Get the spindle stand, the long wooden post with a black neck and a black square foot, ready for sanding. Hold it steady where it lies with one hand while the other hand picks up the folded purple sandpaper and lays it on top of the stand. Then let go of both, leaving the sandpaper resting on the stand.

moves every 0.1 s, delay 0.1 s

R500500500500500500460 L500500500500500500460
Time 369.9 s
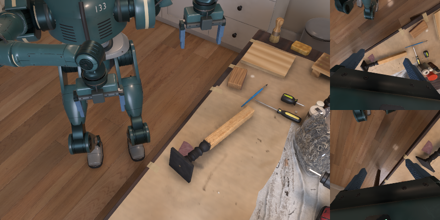C549 R453687411501600500598499519110e380642429 L529668465500600500598500519110e550627536

R504502500498498499460 L499505496498502500460
R510506499494496497460 L498512490496505501460
R517511499490494496460 L498521483493509502460
R522514499487492495460 L497527478491511502460
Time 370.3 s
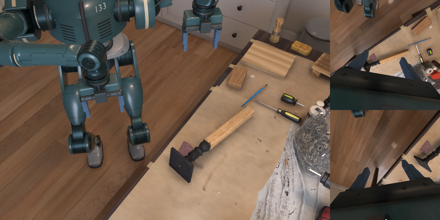C549 R457689411504600492597498524081e381643429 L528672461498600495599502512079e552630535

R525515499485491494461 L496530475489512502460
R525514498485491494500 L496530474489513502463
R525514499485490494500 L495530474489513502500
R525515499485490493500 L495530474489513502500
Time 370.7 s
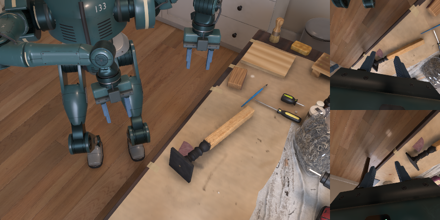C549 R468695410515595472593497537045e384644429 L526685450493598480600506493043e556638532

R525514499485491493500 L495530474488513502500
R526514499485491494500 L495530474488513502500
R526513499485490494500 L495530474489513502500
R526513500485490493500 L495531474489513502500
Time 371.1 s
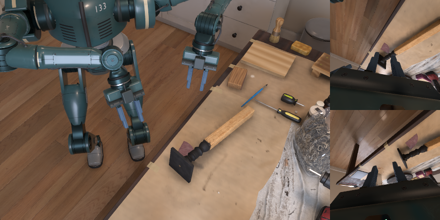C549 R478701410526586456587498549042e387646429 L524697441486594468597506475033e557644530

R525513500485491493500 L495530474489513502500
R526513501485491494500 L495529475488513503500
R526513500485490494500 L495530474488513503500
R525513500485490494500 L495532474489512502500
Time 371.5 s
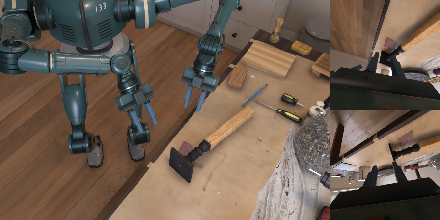C549 R490707410543570442578503562042e394650430 L522711429474586456589503454033e559647523

R526516495487492494500 L494534477491510501500
R528520487490494495500 L493536482494507501500
R525521483494496497500 L494533487497503501500
R518518483 L495526490
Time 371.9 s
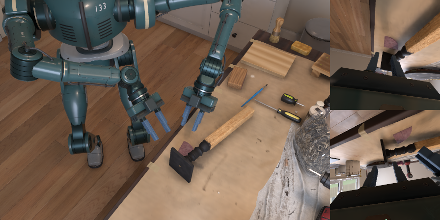C549 R501715406553557437573508568042e401659431 L519726421468581451583500444033e558647512

R510510488 L497516495
R504504494
hold
hold
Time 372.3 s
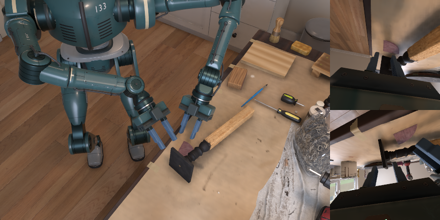C549 R504718403553557437572508569042e404661432 L518730420468581451583500445033e557648508

R500501498 L499501499
R505507491 L496509496
R511513484 L493517492500501500500
R513516482 L492520491
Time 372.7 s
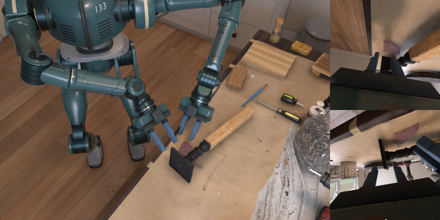C549 R506720399553557437573508568042e406664433 L517734418467581451583500444033e556648504

R511513485 L493517492
R506507491 L496509496
L499503499
L500500500
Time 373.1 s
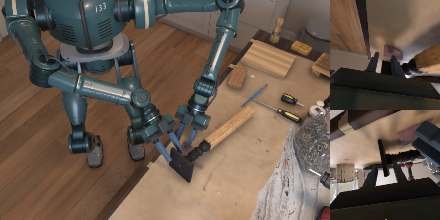C549 R509724395553557437573508568042e409667435 L515738416467581451583500444033e555649499

R500500501500500500460
R500500500500500500460
R500500500500500500460
hold
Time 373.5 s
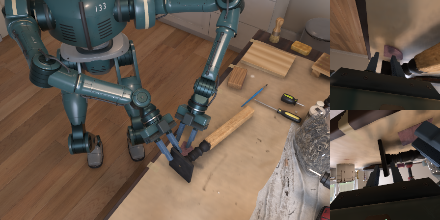C549 R509724395553557437572508568022e409667435 L515738416467581451583500444033e555649499

hold
hold
hold
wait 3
L500505500
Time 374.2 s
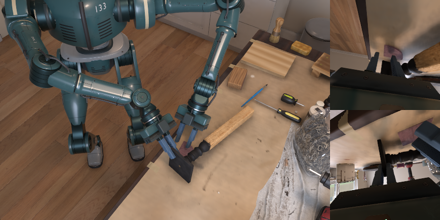C549 R509724395553557437573508568010e409667435 L515738416467581451583500444033e555649499

L500509501
L500509501
L500507501
L500505500
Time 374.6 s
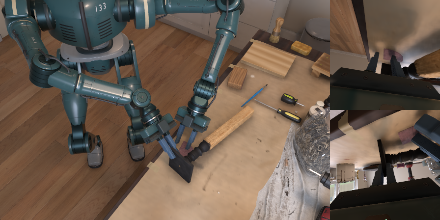C549 R509724395553557437573508568010e409667435 L515742416467581451583500444034e555650498

L501505500e499500497
L501505500e499500497
L500505500501500500467e499501497
Le499502497
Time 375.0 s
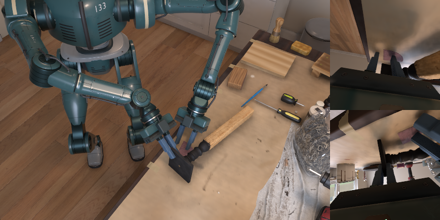C549 R509724395553557437573508568010e409667435 L515742416467581451583499444033e554649497

hold
L499505502
hold
hold
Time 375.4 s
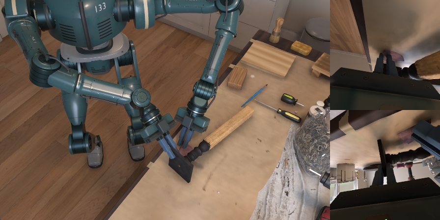C549 R509724395553557437573508568010e409667435 L515741416467580451583499444004e554649497

hold
hold
L501496509
L502485517
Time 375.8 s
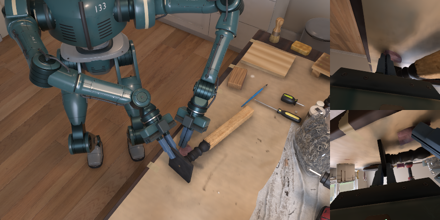C549 R509724395553557437572508568010e409667435 L515741417467581451583499444002e555649499

L506472520e507490533
L512462518e509496543
L520458516e510507549
L525459514e508516545
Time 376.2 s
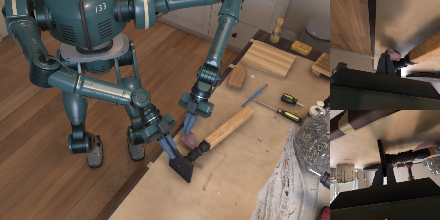C549 R509724395553557437572508568010e409667435 L520726425467581451583500444001e558647515

L534466510
L542476505
L547487501
L545494499
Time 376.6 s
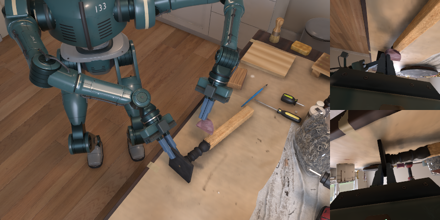C549 R509724395553557437572508568010e409667435 L536716427467581451583500444001e560656527

L537498498
L526499498500500500500
L515499498
hold
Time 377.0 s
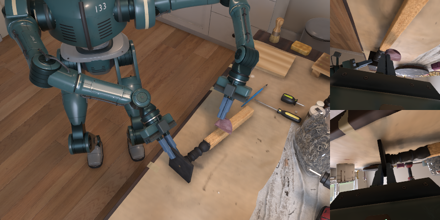C549 R509724395553557437572508568010e409667435 L548715427467581451583500444001e560656527

hold
hold
L498508501
L496515503
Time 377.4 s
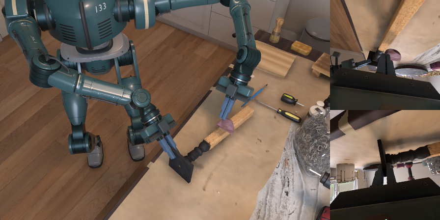C549 R509724395553557437572508568010e409667435 L548715427467581451583500444001e560656527

L495519504
L494519503499499500500
L495518502
L496516502
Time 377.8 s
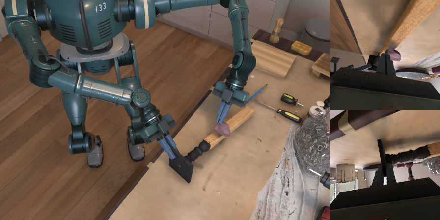C549 R509724395553557437572508568010e409667435 L546724428467581450583499444001e560658527

L497513502
L498511502
L499507501
hold
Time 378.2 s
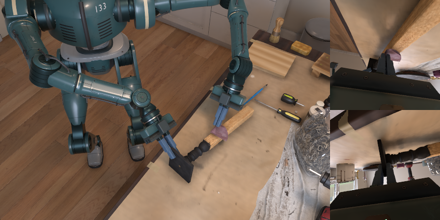C549 R509724395553557437572508568010e409667435 L545728429467581450583499444001e560658527

hold
L500500500500500500512
hold
hold
hold
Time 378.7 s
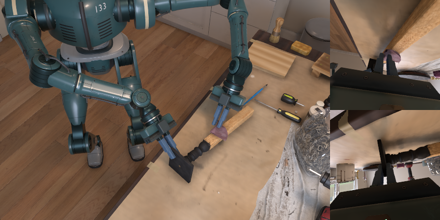C549 R509724395553557437572508568010e409667435 L545728429467581450583499444013e560658527

R500500500500500500520 L500498500
L501487502
L500474505
L494467512500501501500
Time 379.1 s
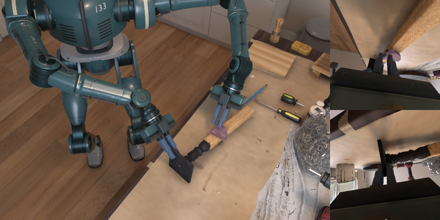C549 R509724395553557437572508568010e409667435 L545725429467580450583499444013e560661530

R499499501 L487465519e496548524
R494493508 L482467524500500500500
R487486515 L480469526
R482478520 L483474522
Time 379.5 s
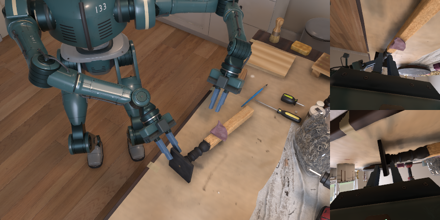C549 R508723396553557437572508569030e408666434 L540712436466580450583500444013e559677538

R479474523 L487481517
R479472522 L493490510
R481473520
R485478515
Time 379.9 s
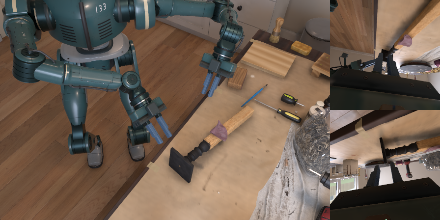C549 R499711406553557437572508569030e398655430 L535703443467580450583499444013e556684541

R489484511
R494492506
hold
hold
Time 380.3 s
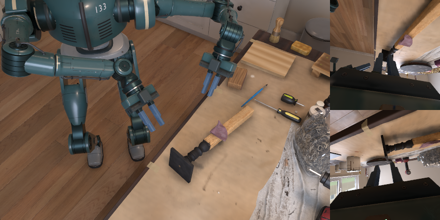C549 R495706411553557437572508569030e395651430 L535703443467580450583500444013e557684541

hold
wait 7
R500499500
hold
hold
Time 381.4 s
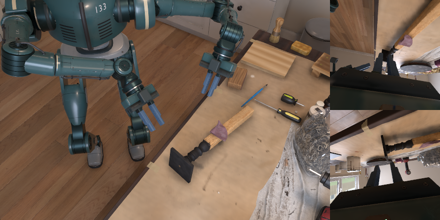C549 R495705410553557437572508568030e395651430 L535703443467580450583500444013e557684541

hold
hold
hold
hold
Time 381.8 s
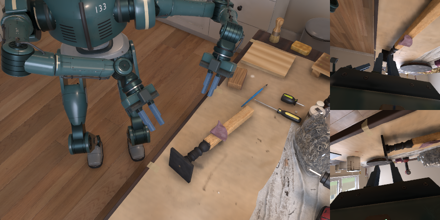C549 R495705410553557437572508568030e395651430 L535703443467580450583500444013e557684541

done
